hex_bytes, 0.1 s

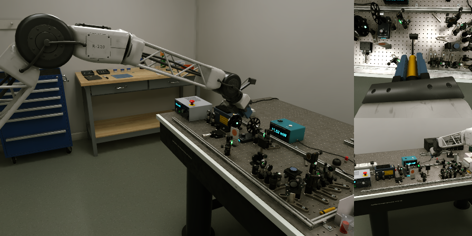R 290 374 1068, 57 75 33, 58 -8 -81, 20. Camera 618, 0 35 94, 100 0 0

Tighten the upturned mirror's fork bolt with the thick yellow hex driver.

82C95082E7F2775884E3E
